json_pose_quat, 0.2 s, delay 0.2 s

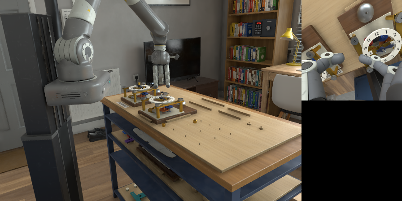R 406 336 164, -1 -1 -100, -1 -100 1, 33, tips 0 -29 158, 30 125 157, 0 27 160, -30 123 159. Base. Camera 357 -942 461, -1 95 -30, 100 -1 -5
{"arm": {"position": [0.406, 0.336, 0.164], "rotation": [0.003, 1.000, -0.003, -0.004], "gripper": 0.033, "thumb": [0.000, -0.029, 0.158], "index": [0.030, 0.125, 0.157], "middle": [0.000, 0.027, 0.160], "ring": [-0.030, 0.123, 0.159]}, "base": [0.000, 0.000, 0.000]}

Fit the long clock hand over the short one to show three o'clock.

{"arm": {"position": [0.410, 0.408, 0.148], "rotation": [0.003, 0.948, 0.318, -0.005], "ring": [-0.030, 0.125, 0.156]}}
